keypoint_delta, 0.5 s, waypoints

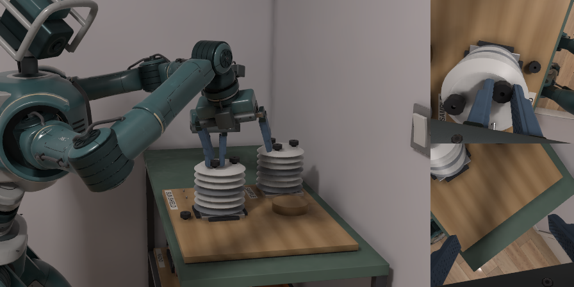R 49 341 1270, 26 92 30, 95 -20 -23, 110. L 0 424 1468, 0 100 0, -99 0 -15, 22. Base. Camera 582, 0 25 97, 100 0 0

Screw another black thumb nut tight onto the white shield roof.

R500500500500500500500500500 L500500502527500532476500464 B500500500
